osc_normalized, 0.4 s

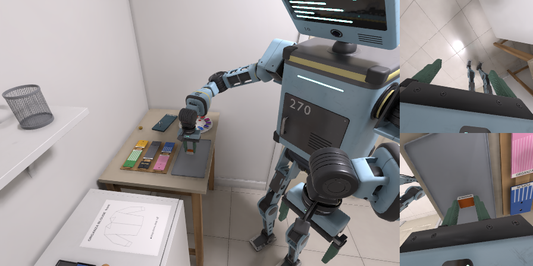R 405 -403 56, 0 0 -100, 72 -70 0, 35. L 471 274 287, 0 0 -100, 0 -100 0, 110. Base. Camera 819 390 786, -42 -70 -57, -85 53 -3

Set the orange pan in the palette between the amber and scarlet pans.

[-0.287, -0.494, 0.062, 0.008, 0.008, -0.302, 0.39, 0.000, 0.000, 0.000, 0.000, 0.000, 0.000, -1.00, 0.000, 0.000, 0.000]
